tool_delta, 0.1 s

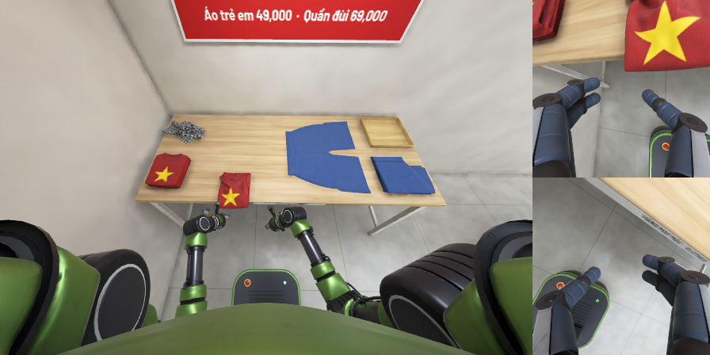R 51 903 319, -2 89 45, 81 -25 53, 55, tips 0 -36 145, 12 35 146, -12 35 146. L -257 852 331, -29 76 58, 93 37 -1, 55, tips 0 36 145, 12 -36 146, -12 -35 146. Base. Head 0 57. Camera 1738, 0 84 54, 100 0 0

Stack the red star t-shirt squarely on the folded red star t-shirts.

R511494512488509481501t500500500i500500500m500500500 L500497513506513516501t500500500i500500500m500499500 B500500500
